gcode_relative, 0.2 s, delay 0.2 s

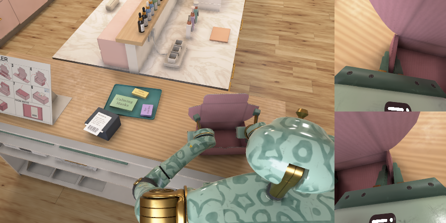R 544 -119 43, 62 -1 -79, 0 -100 1, 16. L 542 87 23, 63 1 -77, 0 -100 -1, 9. Base. Camera -141 220 1007, 64 1 -76, -1 -100 -2

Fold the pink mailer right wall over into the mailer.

T1 G91 G1 X-0.2 Y0.0 Z0.5 A0.0 B0.0 C0.0 S0.2
T2 G91 G1 X0.0 Y0.0 Z0.0 A0.0 B0.0 C0.0 S0.0
